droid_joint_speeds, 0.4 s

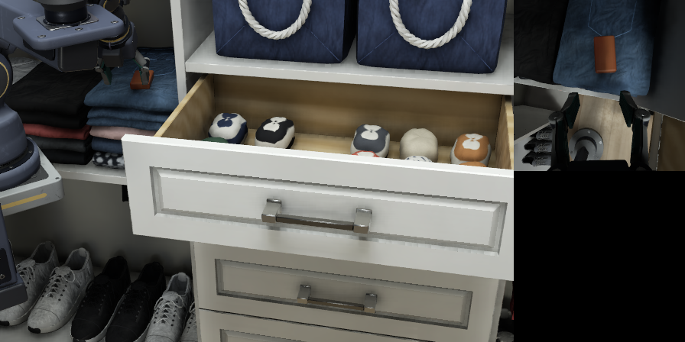R joints -25 36 21 120 27 -4 -45, 443 340 934, 28 44 -85, 84 -55 -1, 60. Camera -36 -956 1486, 44 75 -49, 85 -52 -2

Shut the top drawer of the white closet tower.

[0.05, -0.62, -0.18, 0.59, 0.03, 0.21, 0.09, 0.55]
